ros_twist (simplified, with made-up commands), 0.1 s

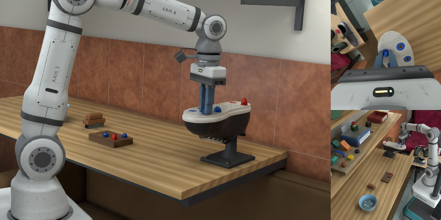R 498 -93 190, 0 0 -100, 5 100 0, 16. Base. Camera -330 -1206 478, 52 83 -21, 85 -52 4

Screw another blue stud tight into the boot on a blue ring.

twist: {linear: {x: -0.002, y: 0.001, z: -0.003}, angular: {x: -0.01, y: 0.02, z: -2.08}}
gripper: {position: 0.000}
cmd_vel: {linear: {x: 0.000, y: 0.000}, angular: {z: 0.00}}
